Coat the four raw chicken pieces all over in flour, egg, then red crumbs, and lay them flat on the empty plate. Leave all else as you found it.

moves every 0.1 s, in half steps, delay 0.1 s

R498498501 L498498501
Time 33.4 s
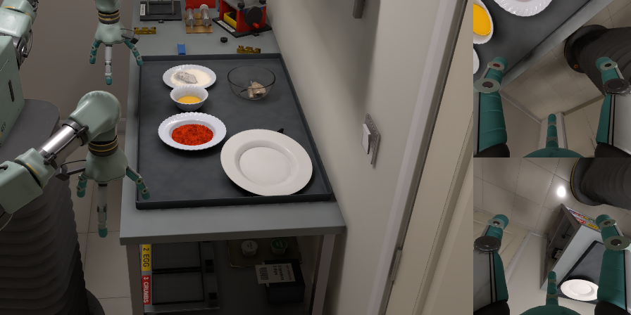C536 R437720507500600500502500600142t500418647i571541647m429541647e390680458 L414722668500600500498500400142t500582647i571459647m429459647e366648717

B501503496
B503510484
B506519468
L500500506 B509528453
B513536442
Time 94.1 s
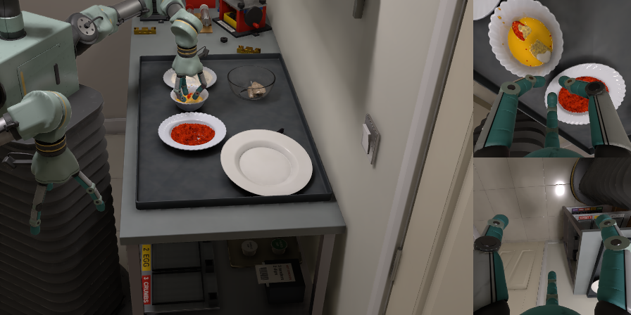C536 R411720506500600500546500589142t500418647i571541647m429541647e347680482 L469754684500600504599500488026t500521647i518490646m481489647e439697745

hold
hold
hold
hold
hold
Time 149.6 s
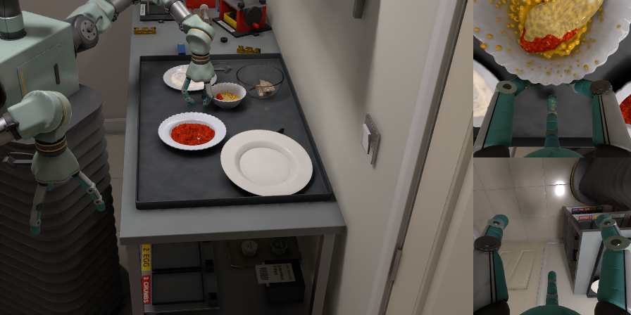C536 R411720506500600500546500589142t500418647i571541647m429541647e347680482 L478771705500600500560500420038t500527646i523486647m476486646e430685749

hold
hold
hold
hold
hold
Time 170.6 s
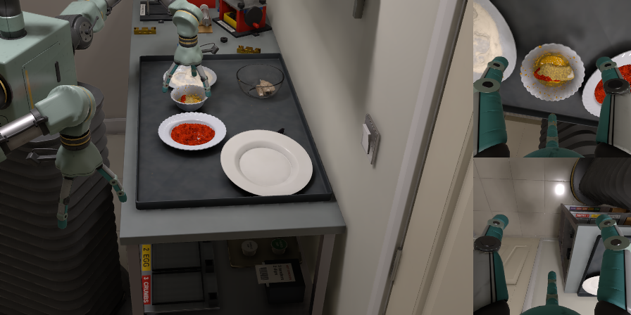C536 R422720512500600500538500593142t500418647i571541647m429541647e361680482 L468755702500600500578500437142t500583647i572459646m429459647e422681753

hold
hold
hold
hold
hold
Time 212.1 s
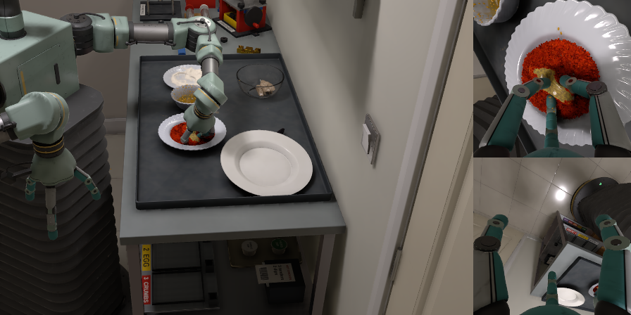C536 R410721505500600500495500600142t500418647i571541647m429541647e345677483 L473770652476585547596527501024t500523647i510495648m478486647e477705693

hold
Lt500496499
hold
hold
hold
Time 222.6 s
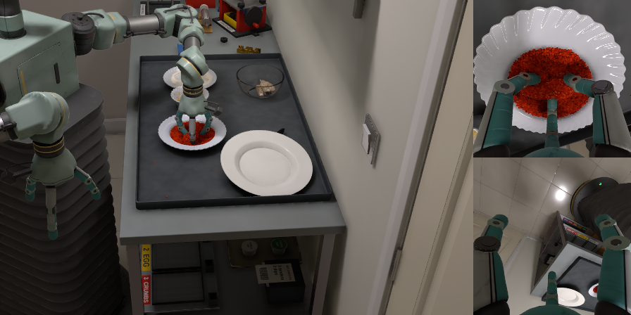C536 R410721505500600500495500600142t500418647i571541647m429541647e345676483 L474772653500600500498500400044t500529647i526485647m473485647e462708723

Lt500493499i494503499m506504499
Lt500493499i494503499m506504499
Li494503499m502501499
Lt500499499i494503499
Li493503499
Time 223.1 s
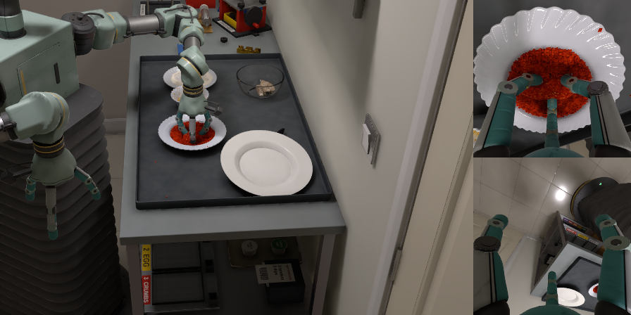C536 R410721505500600500495500600142t500418647i571541647m429541647e345676483 L474772653500600500498500400037t500524647i523487648m475485648e462708722

Li493503499
Li493504499m502501499
Li497502498
Lt500494498i493504496m507504497
Lt500491497i489506495m512507496
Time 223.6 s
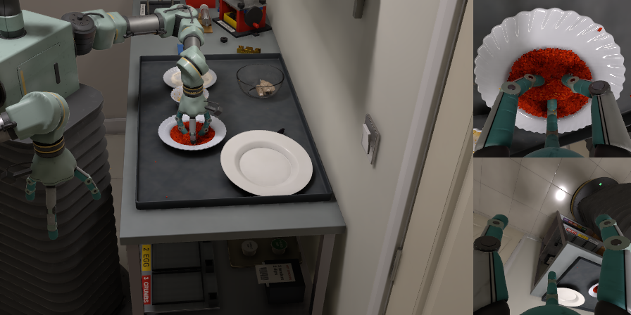C536 R410721505500600500495500600142t500418647i571541647m429541647e345676483 L474772653501600500498500400037t500526647i520489648m473484647e462708723

Lt500491497i488506495m512507496
hold
hold
L497498503t500493498m510505497
hold
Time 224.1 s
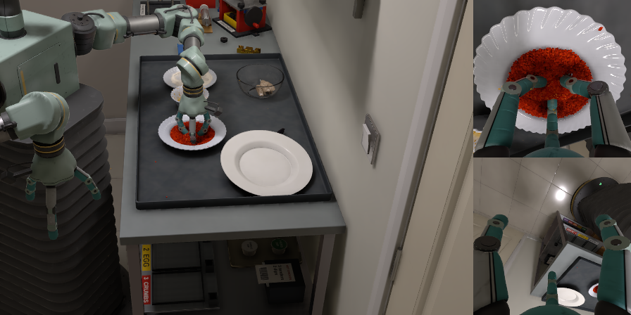C536 R410721505500600500495500600142t500418647i571541647m429541647e345676483 L474772653501600500498500400030t500523646i517491646m476487646e462708723

Li491504496
L496498501i490505496m510505496
Lt500493497
hold
hold
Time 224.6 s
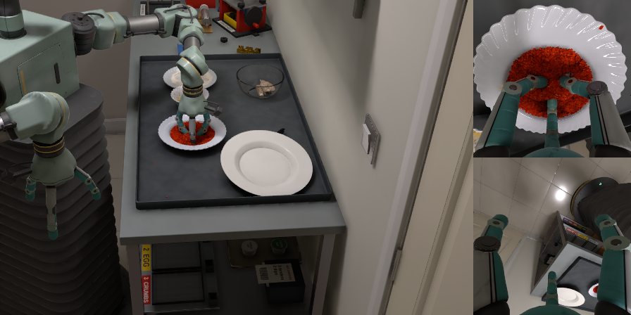C536 R410721505500600500495500600142t500418647i571541647m429541647e345676483 L474772654501600500498500400028t500522646i516492646m477487646e461708723

hold
hold
hold
hold
hold
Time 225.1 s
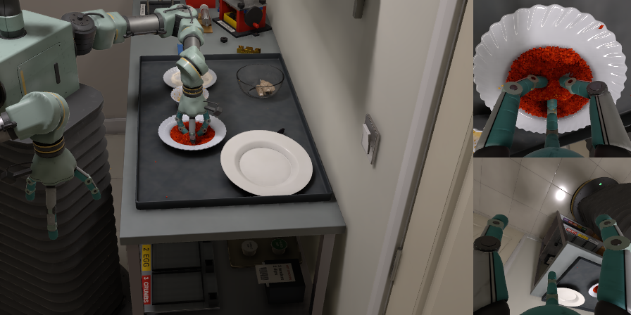C536 R410721505500600500495500600142t500418647i571541647m429541647e345676483 L474772654501600500498500400027t500522646i516492646m477487646e461708723

hold
hold
L497496503
L490484508
L484474514
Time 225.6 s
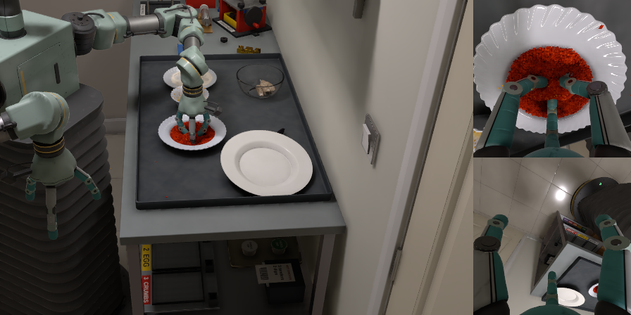C536 R410721505500600500495500600142t500418647i571541647m429541647e345676483 L474772654501600500498500400027t500522646i516492646m477487646e461708723

L480480517
L480496517
L484508514
L486514509
L489510506
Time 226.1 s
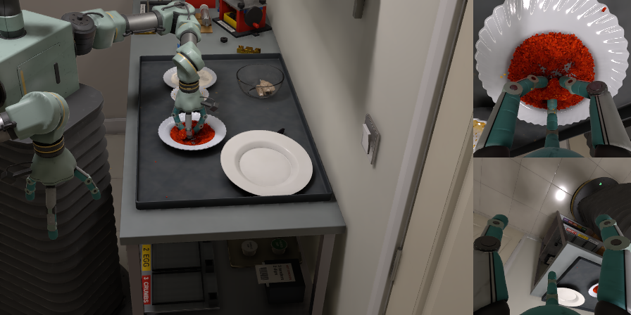C536 R410721505500600500495500600142t500418647i571541647m429541647e345676483 L471770656501600500498500400027t500521646i516492646m477487646e459707726

L496504501
L509500495
L521498487
L527494485
L523484486
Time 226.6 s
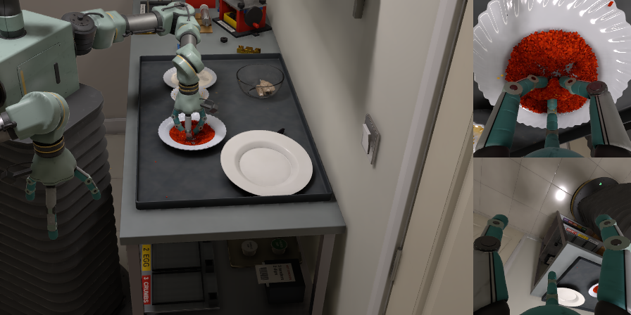C536 R410721505500600500495500600142t500418647i571541647m429541647e345676483 L472772656500600500498500400027t500521646i516492646m477487646e460707725

L514456491
L507426496
L505404496500496500500
L508400493500484500500e515456487
L523420482500458500500
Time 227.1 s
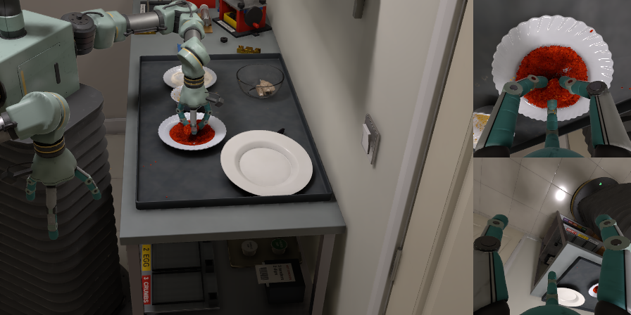C536 R410721505500600500495500600142t500418647i571541647m429541647e345676483 L475763654500600500499500400027t500521646i516492646m477487646e462704723

L542448469500430500500
L559474457500406500500
L569490449500392500500
L573496446500384500500
L573498446500380500500
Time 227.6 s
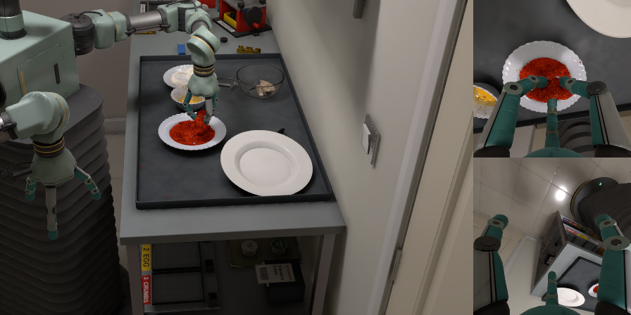C536 R410721505500600500495500600142t500418647i571541647m429541647e345677483 L484752648500600500544500410027t500521646i516492646m477487646e467701716

L573498448500380500500
L573498448499380498500
L575496447499380498500
L575496445499378498500
L575496445499378498500
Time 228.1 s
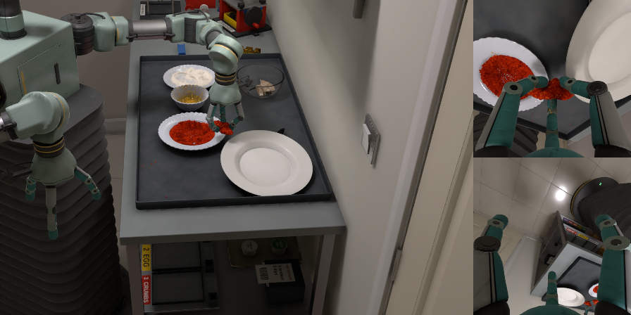C536 R410721505500600500495500600142t500418647i571541647m429541647e345677483 L499752637500600500596500472027t500521646i516492646m477487646e474705702

L575498445500380500500
L575498445500380500500e523496412
L573498448500380500500e521490411
L573496448499380498500e518482410
L575496447501380497500e515478400
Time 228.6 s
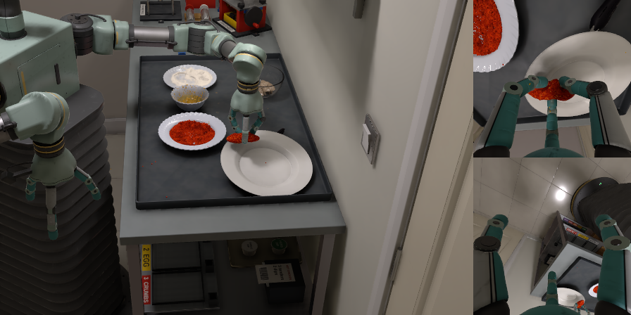C536 R410721505500600500495500600142t500418647i571541647m429541647e345677483 L515752626499600500585501553026t500521646i515493646m477487646e479706685

L575496447499378498500e511478395
L575500447499380498500e507480384
L568514452499388498500e501486384
L561534456501400497500
L543556471501428497500
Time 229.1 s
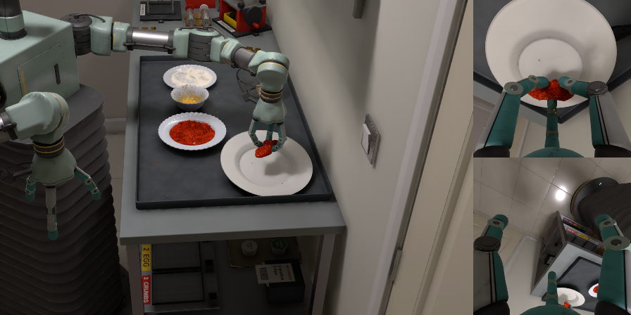C536 R410721505500600500495500600142t500418647i571541647m429541647e345677483 L530753615499600500519501598026t500521645i515493646m477487646e481701665

L524570484499454498500
L509568497
L503554501t500495498
Lt500500499i498500498m505503498
Lt500509501i509493501m497498500
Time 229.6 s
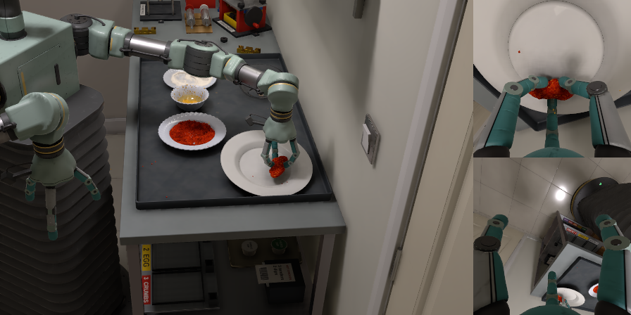C536 R410721505500600500495500600142t500418647i571541647m429541647e345677483 L536765610500600500485500599026t500521645i515493646m477487646e479706653

Lt500515501i516489501m491495501
Lt500513501i515490501m491495501
Lt500509500i511493500
Lt500503500i504497500m497498500
hold
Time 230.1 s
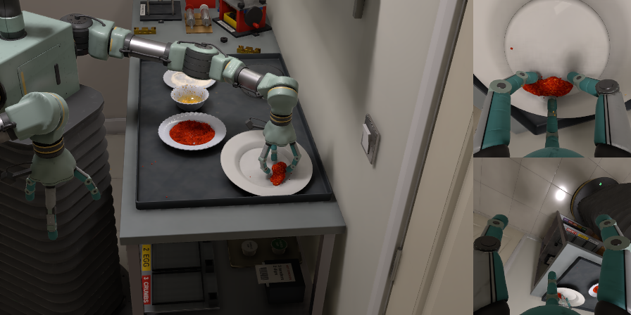C536 R410721505500600500495500600142t500418647i571541647m429541647e345677483 L536767610500600500485500599057t500537647i532482647m468482647e479708653

Lt500499500i499500500
hold
hold
L494496506m501500500
hold
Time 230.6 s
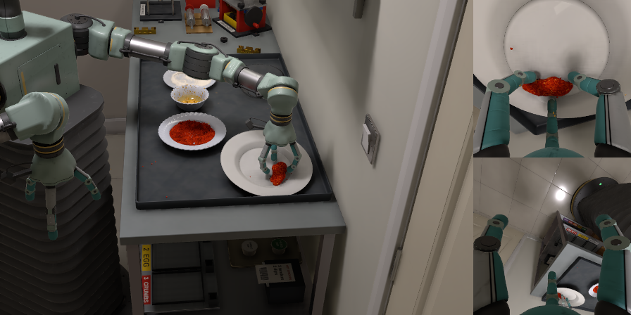C536 R410721505500600500495500600142t500418647i571541647m429541647e345677483 L536767610500600500485501599058t500537647i532481647m467481647e479708653

hold
hold
hold
L497496503
L497484503
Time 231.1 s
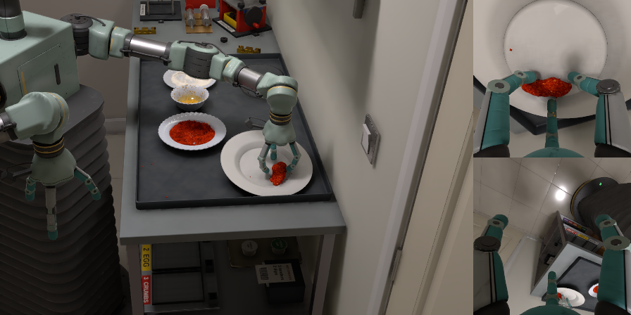C536 R410721505500600500495500600142t500418647i571541647m429541647e345677483 L536767611500600500485500599058t500537647i532481647m468481647e479708654

L495468510t500501500i501500500m499500500
L494442534500506500500
L492428564500512500500
L489436601500518500500
L488458628500522500500
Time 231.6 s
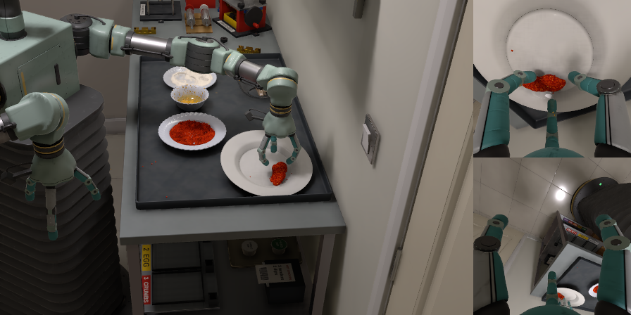C536 R410721505500600500495500600142t500418647i571541647m429541647e345677483 L536760614500600500487500599059t500538647i533481647m468481647e480704660

L487480644500524500500
L487490650501526502500
L487494650501526502500
L486492648501526502500
L486492648500528500500
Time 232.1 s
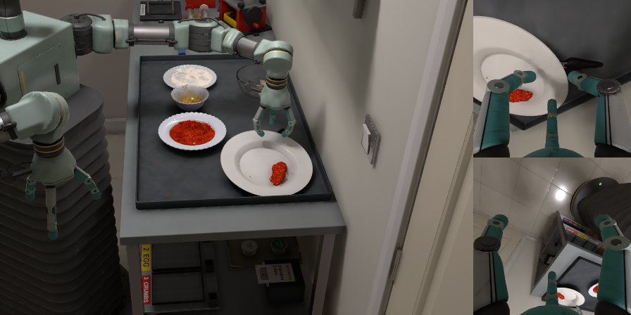C536 R410721505500600500495500600142t500418647i571541647m429541647e345677483 L534755642500600500504500600059t500538647i533481647m467481647e479702686

L486492648500528500500
L487494650500526500500
L487494650500526500500
L486492648500526500500
L486492648500526500500
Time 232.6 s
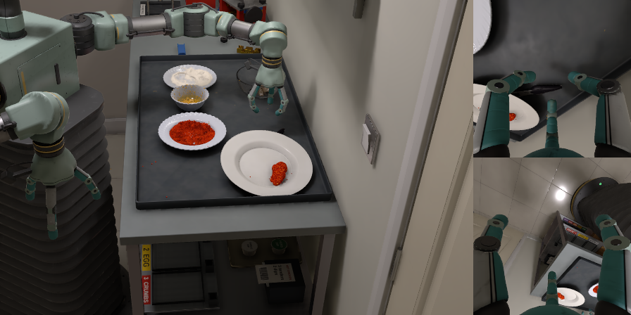C536 R410721505500600500495500600142t500418647i571541647m429541647e345677483 L532754671500600500522500597059t500538647i533481647m467481647e471700708

L486492648500526500500
L486494648500526500500
L488492647502528499500
L488492645502528499500
L488492645502528499500
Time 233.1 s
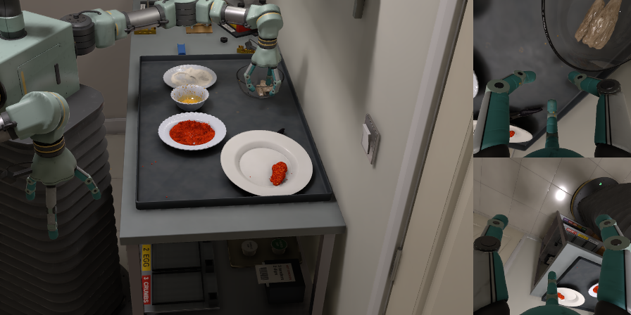C536 R410721505500600500495500600142t500418647i571541647m429541647e345677483 L530753701500600499540501592059t500538647i533481647m467481647e463698723

L488492639500526500500
L489494618500520500500
L489494588500516500500
L492496551
hold
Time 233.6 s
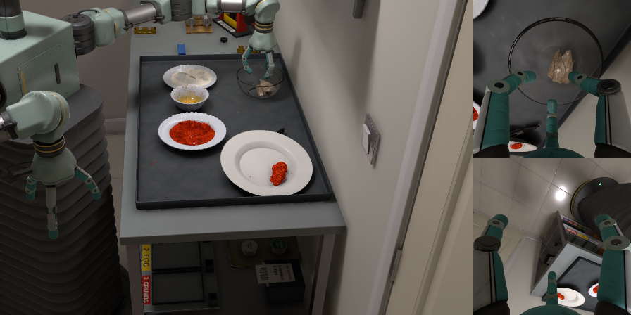C536 R410720506500600500495500600142t500418647i571541647m429541647e345677483 L529753727500600499554501584059t500538647i533481647m467481647e458696728

L496496506502502499500
hold
hold
hold
hold
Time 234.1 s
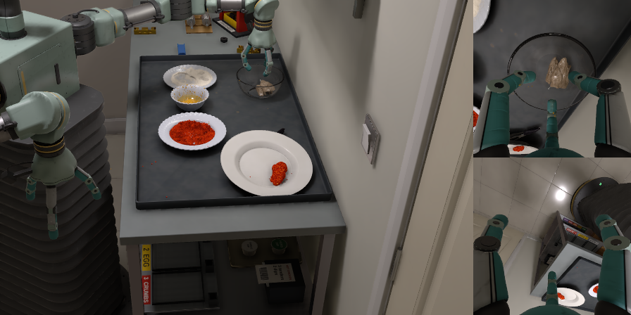C536 R410721505500600500495500600142t500418647i571541647m429541647e345677483 L528752730500600500556500583059t500538647i533481647m467481647e458696729

L497496499
L499496496
L498496494
hold
hold
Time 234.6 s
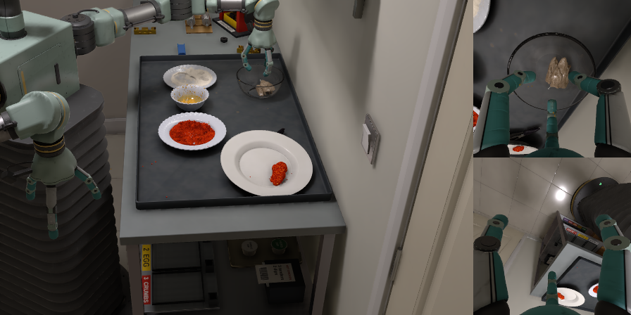C536 R410720505500600500495500600142t500418647i571541647m429541647e345677483 L529752730500600500556500583059t500538647i533481647m467481647e458696729

L497496499
hold
hold
hold
hold
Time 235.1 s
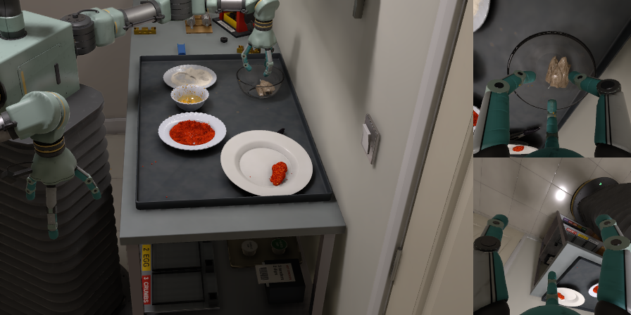C536 R410720505500600500495500600142t500418647i571541647m429541647e345677483 L529752730500600500556500583059t500538647i533481647m467481647e458696729

hold
hold
hold
hold
hold
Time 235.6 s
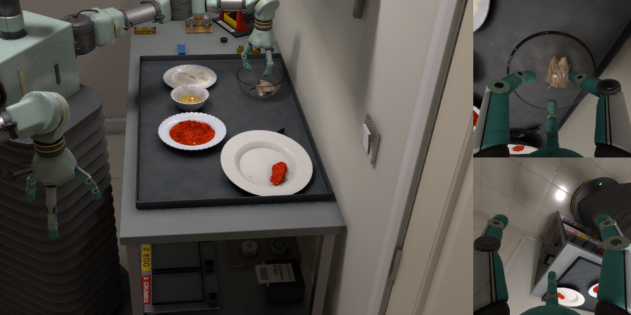C536 R410721505500600500495500600142t500418647i571541647m429541647e345677483 L529752730500600500556500583059t500538647i533481647m467481647e458696729

hold
hold
hold
hold
hold
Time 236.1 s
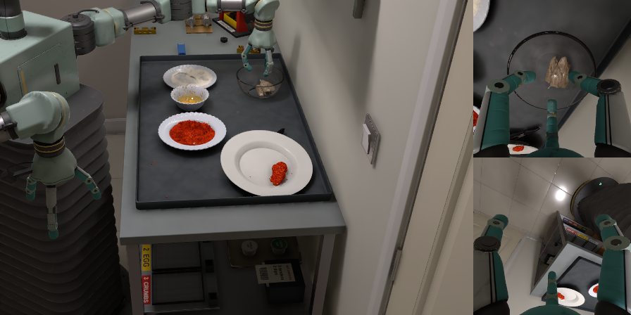C536 R410721505500600500495500600142t500418647i571541647m429541647e345677483 L529752730500600500556500583059t500538647i533481647m467481647e458696729

hold
hold
hold
hold
hold
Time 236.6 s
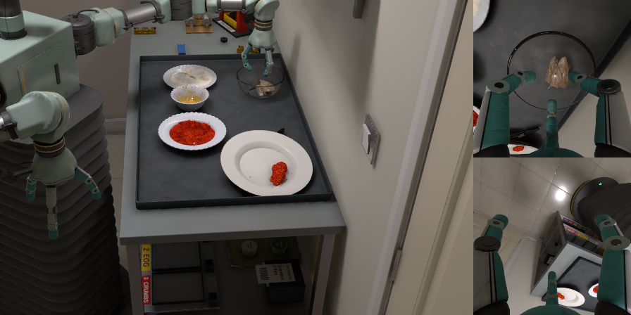C536 R410721505500600500495500600142t500418647i571541647m429541647e345677483 L529752730500600500556500583059t500538647i533481647m467481647e458696729

hold
hold
hold
hold
hold
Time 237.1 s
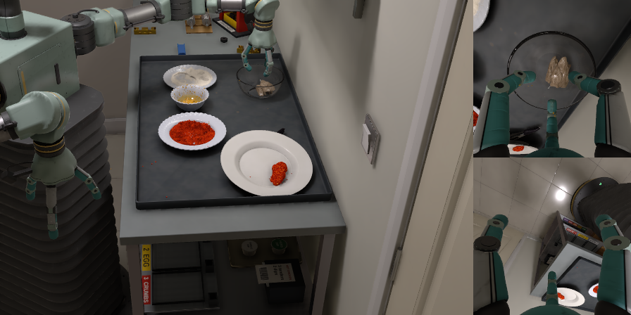C536 R410721505500600500495500600142t500418647i571541647m429541647e345677483 L529752730500600500556500583059t500538647i533481647m467481647e458696729

L493504498500510500500
L490514495500522500500
L485530492500544500500
L480544490500560500500
L478550491500570500500
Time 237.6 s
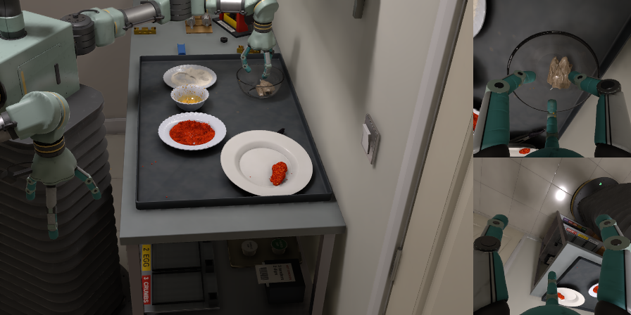C536 R410721505500600500495500600142t500418647i571541647m429541647e345677483 L528755729500600500564500577059t500538647i533481647m467481647e457697729

L476548491499568498500
L478536491499552498500
L477522489499534498500
L475508487
L470500487
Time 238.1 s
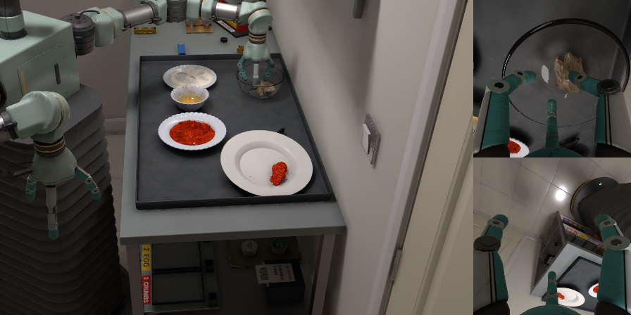C536 R410720505500600500495500600142t500418647i571541647m429541647e345677483 L524764728500600500589500545059t500538647i533481647m467481647e453700733

L468498487
L468498486
L468498486
L470496485
L475496487
